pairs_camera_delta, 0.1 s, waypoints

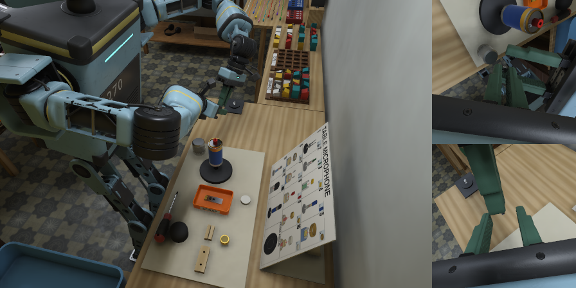R 13 -127 1056, 55 3 83, 73 45 -51, 36. L 24 -153 1057, -34 88 32, -60 6 -80, 8. Base. Camera 889, -2 -70 -71

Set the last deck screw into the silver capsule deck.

R: position x=-10 y=+7 z=-8 rotation rx=-0.3 ry=+0.0 rz=+0.4 | L: position x=+0 y=+0 z=+0 rotation rx=+0.5 ry=-0.3 rz=-0.2 grip=-2 | base forward=+0 left=+0 turn_left=+0.0
